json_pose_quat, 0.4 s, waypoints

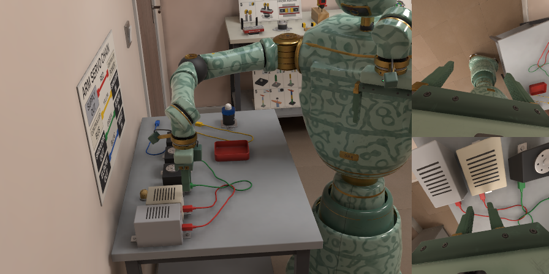R 575 -320 121, 3 -2 -100, -86 -51 -1, 30. L 437 146 347, 0 0 -100, 0 -100 0, 110. Base. Camera 1422 345 829, -73 -50 -47, -54 84 -6
{"right": {"position": [0.575, -0.320, 0.121], "rotation": [0.002, 0.870, -0.493, 0.016], "gripper": 0.030}, "left": {"position": [0.437, 0.146, 0.347], "rotation": [0.000, -1.000, 0.000, 0.000], "gripper": 0.110}, "base": [0.000, 0.000, 0.000]}

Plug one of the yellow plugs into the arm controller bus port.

{"right": {"position": [0.451, -0.405, 0.121], "rotation": [0.003, 0.838, -0.545, 0.006], "gripper": 0.031}, "left": {"rotation": [0.001, -1.000, 0.000, 0.000]}}
